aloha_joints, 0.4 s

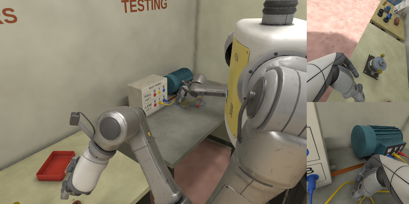R joints -27 37 21 98 19 -44 76, 341 -733 14, 44 12 -89, 27 -96 0, 0, tips 18 42 122, 19 60 123, 7 47 73, -11 44 66. L joints 14 2 -23 133 -20 -115 133, 542 185 225, 72 -39 -57, 1 -82 58, 9, tips 17 -33 122, 18 -69 123, 7 -47 80, -11 -44 71. Torso joints 693. Base. Camera 216 548 649, 20 -87 -45, -98 -20 -4
[0.237, 0.036, -0.398, 2.321, -0.343, -2.012, 2.327, 0.09, 0.017, -0.033, 0.122, 0.018, -0.069, 0.123, 0.007, -0.047, 0.080, -0.011, -0.044, 0.071, -0.475, 0.650, 0.358, 1.710, 0.335, -0.770, 1.327, 0.00, 0.018, 0.042, 0.122, 0.019, 0.060, 0.123, 0.007, 0.047, 0.073, -0.011, 0.044, 0.066, 0.693, 0.000, 0.000, 0.000]

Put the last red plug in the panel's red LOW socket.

[0.237, 0.036, -0.398, 2.321, -0.343, -2.012, 2.327, 0.09, 0.017, -0.033, 0.122, 0.018, -0.069, 0.123, 0.007, -0.048, 0.079, -0.011, -0.044, 0.071, -0.476, 0.650, 0.358, 1.710, 0.335, -0.771, 1.327, 0.08, 0.017, 0.033, 0.122, 0.017, 0.068, 0.124, 0.007, 0.047, 0.080, -0.011, 0.043, 0.072, 0.693, 0.000, 0.000, 0.000]
